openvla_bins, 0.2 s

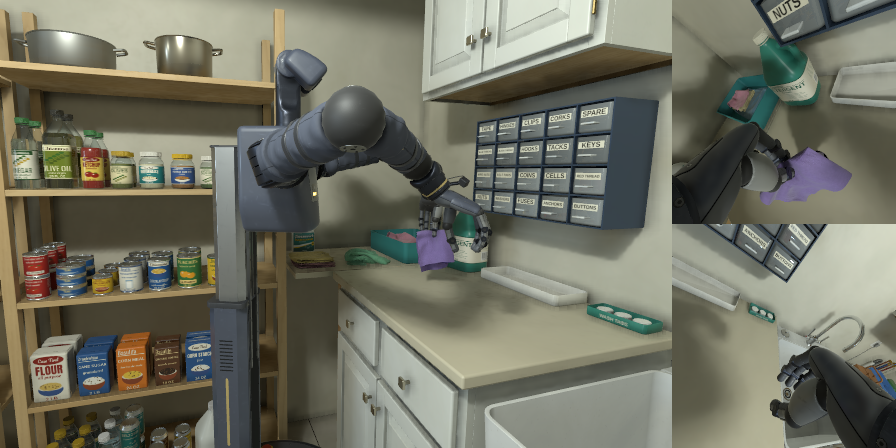R 293 50 873, 8 99 13, 99 -7 -10, 27, tips 15 26 125, 21 68 125, 4 68 125, -12 68 122, -27 70 110. L 332 30 1295, -5 100 7, -33 5 -94, 0, tips 15 -39 125, 21 -53 126, 5 -51 126, -13 -47 122, -28 -49 110. Base. Camera 1286, 1 -99 -13

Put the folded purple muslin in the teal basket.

128 128 128 128 128 128 72 128 128 128 128 128 128 128 128 128 128 128 128 128 128 128 124 121 146 125 137 129 0 128 128 128 128 128 128 128 128 128 128 128 128 128 128 128 128 128 128
